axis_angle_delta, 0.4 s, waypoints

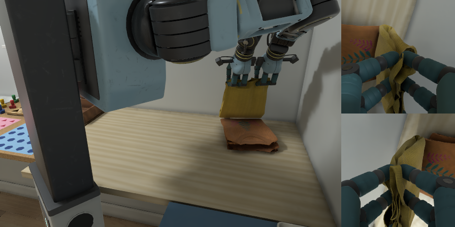R 647 -28 211, 30 45 -84, -46 -70 -55, 0, tips 18 -9 129, 19 7 128, -19 8 129, -19 -9 129. L 556 33 211, 30 45 -84, 46 70 54, 0, tips 18 10 128, 19 -6 126, -19 -9 128, -19 8 129. Base. Camera -195 -556 465, 56 74 -38, 79 -61 -2

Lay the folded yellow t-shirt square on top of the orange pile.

right position: -2.9 -3.7 -2.1; rotation: -0.63 0.58 -0.52 1.8; thumb: 0.0 2.3 -1.5; index: 0.0 -3.4 -2.6; middle: 0.0 -3.5 -2.7; ring: 0.0 3.6 -2.8
left position: -2.7 -3.6 -2.2; rotation: -0.68 0.36 -0.63 1.8; thumb: 0.0 -2.4 -1.4; index: 0.0 3.0 -2.2; middle: 0.0 3.3 -2.4; ring: 0.0 -3.5 -2.6
base: 0.0 0.0 0.0
